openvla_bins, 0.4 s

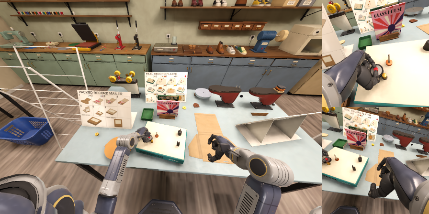R 222 203 508, -39 58 72, 29 -66 69, 29, tips 16 17 107, 16 77 107, 6 43 74, -10 40 66, -21 39 59. L -82 211 737, 41 61 67, 9 71 -70, 2, tips 17 -34 106, 18 -58 109, 7 -45 63, -10 -43 56, -22 -42 51. Base. Camera 737, 0 -73 -69

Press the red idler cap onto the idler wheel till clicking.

128 128 128 128 128 128 76 128 128 128 128 128 128 128 128 128 128 128 128 128 128 128 128 128 128 128 128 128 30 128 133 128 128 121 128 128 128 131 128 129 130 128 129 129 128 128 128
